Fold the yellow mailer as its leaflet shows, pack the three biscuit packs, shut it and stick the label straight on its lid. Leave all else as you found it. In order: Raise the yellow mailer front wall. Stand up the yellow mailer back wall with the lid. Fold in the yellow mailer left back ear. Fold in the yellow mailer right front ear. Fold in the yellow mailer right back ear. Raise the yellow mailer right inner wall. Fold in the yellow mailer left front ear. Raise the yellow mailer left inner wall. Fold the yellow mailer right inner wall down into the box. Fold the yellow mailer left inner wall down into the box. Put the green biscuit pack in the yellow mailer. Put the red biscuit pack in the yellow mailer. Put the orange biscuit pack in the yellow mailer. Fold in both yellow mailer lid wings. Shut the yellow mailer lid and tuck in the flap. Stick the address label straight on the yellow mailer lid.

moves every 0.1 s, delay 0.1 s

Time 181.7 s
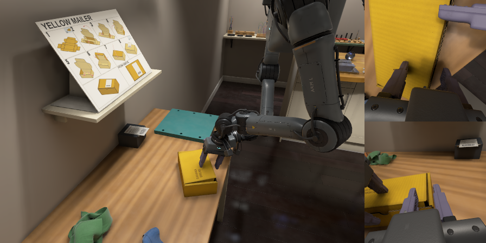C530 R527661471404521484483499599031e609595532 L528670442475597497596525512062e599586383

L502509500
L501506500
hold
hold
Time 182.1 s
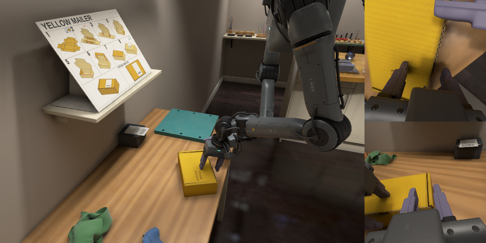C530 R527661471404521484483499599031e609595532 L529673442475597497596525512062e600587385

hold
R498494508487507499500 L501494500
R495487517474513497500e508500504 L501486500
R486484525470515497500e505500512 L499476500
R474483534469516498500e501500517 L499470501501497499500
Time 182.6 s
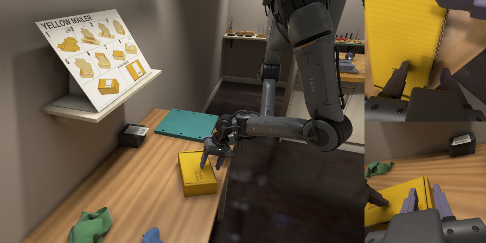C530 R526659474403520489493519598031e611595533 L529670442475597497596525512062e599586384

R465483541469516498500e498499521 L499473499503487496500
R462485545470515497500e496497523 L501480498505476493500
R463488548470515497500e496497522 L504485497505471493500
R465491548469515497500e497497520 L508487495504470494500
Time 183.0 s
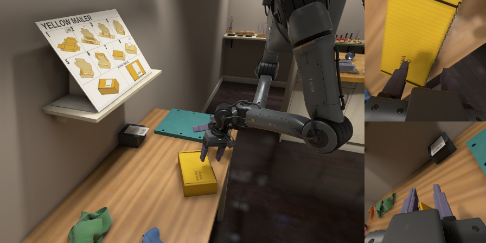C530 R512651492403523503517562577031e611595542 L529658441482598497593518532062e599586383

R470495544469515497500e498497518 L511487495504469495500
R475497541469514497500 L514487497503469497500
R482499536468514497500 L516487500502469498500
R487500531470513497500 L517486501502469499500e459494471
